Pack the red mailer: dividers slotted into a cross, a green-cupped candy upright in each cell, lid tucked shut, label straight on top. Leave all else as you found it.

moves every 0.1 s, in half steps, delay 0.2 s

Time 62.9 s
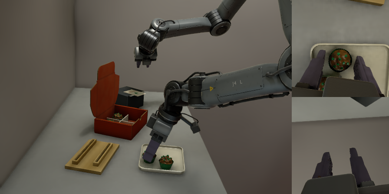C517 R504572603491562578402506483034e583518599 L513613461467594507522500597053e583525392

hold
L500498500500500500497
hold
L500500500
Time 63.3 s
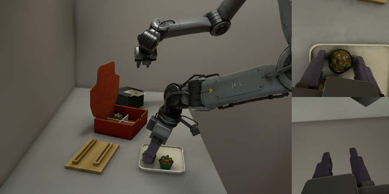C517 R503572603491562578402506483034e583518599 L513614461467594507522500597053e583525392

hold
hold
L500500500500500500497
hold
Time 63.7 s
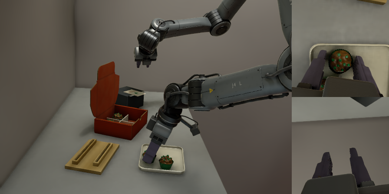C517 R503572603491562578402506483034e583518599 L513614461467594507522500597050e583525392

L500500500500500500497
hold
L500500500500500500497
hold
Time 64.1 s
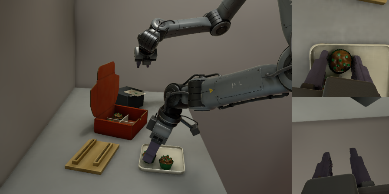C517 R503572603491562578402506483034e583518599 L513614461467594507522500597044e583525392

L500500500500500500497
hold
L500500500500500500497
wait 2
L500488500
L500472502
L496454510
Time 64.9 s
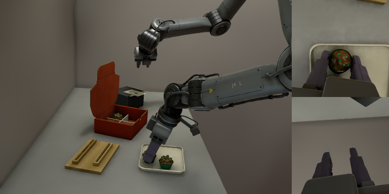C517 R503572603491562578402506483034e583518599 L513613461467594507522500597041e584525392

L494440523
L488442547
L484452570
L480470588500502500500
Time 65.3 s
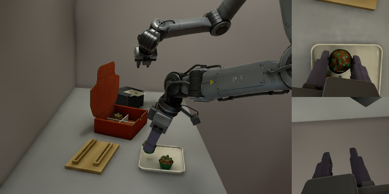C517 R504572603491562578402506483034e583518599 L512603464467594507522500597041e582525392

L479486594500504500500
L480494598500504500500
L480498600500504500500
L480500600502504500500
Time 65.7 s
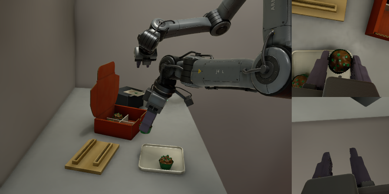C517 R503572603491562578402506483034e583518599 L508597484467594508524500597041e568531404

L480500600502506500500
L480500600500506500500
L478500600500504500500
L480500596500504500500
